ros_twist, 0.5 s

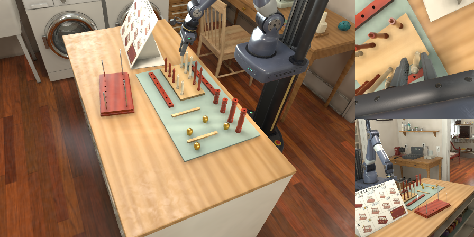R 481 -104 119, 22 -6 -97, -25 -97 1, 27. Base. Camera 1035 1011 891, -31 -63 -71, -91 41 4

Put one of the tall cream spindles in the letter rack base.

twist: {linear: {x: 0.001, y: 0.000, z: -0.003}, angular: {x: 0.00, y: 0.00, z: 0.00}}
gripper: {position: 0.002}
cmd_vel: {linear: {x: 0.000, y: 0.000}, angular: {z: 0.000}}
